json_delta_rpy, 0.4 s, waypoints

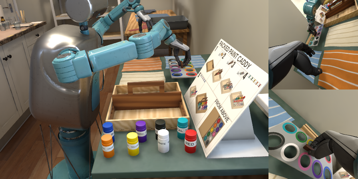R 606 144 89, 0 -1 -100, 99 -10 0, 4, tips 15 37 124, 23 55 125, 4 57 125. L 421 436 202, 1 0 -100, -71 71 -1, 59, tips 15 -10 124, 21 -84 126, 4 -84 125. Base. Camera 425 -1063 518, -6 90 -42, 100 4 -7

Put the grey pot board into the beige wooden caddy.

{"right": {"position": {"x": -17.4, "y": -11.6, "z": 84.7}, "rotation": {"roll": 0.3, "pitch": -0.1, "yaw": 4.2}, "grip": 0.00, "thumb": {"thumb_x": 4.7, "thumb_y": 32.6, "thumb_z": -16.3}, "index": {"index_x": -3.4, "index_y": -21.8, "index_z": -10.9}, "middle": {"middle_x": 0.3, "middle_y": -11.2, "middle_z": -5.5}}, "left": {"thumb": {"thumb_x": 0.1, "thumb_y": -0.5, "thumb_z": 0.0}, "index": {"index_x": 0.0, "index_y": -0.2, "index_z": 0.0}, "middle": {"middle_x": 0.0, "middle_y": 0.5, "middle_z": 0.1}}, "base": {"forward": -0.1, "left": -0.2, "turn_left": 0.0}}
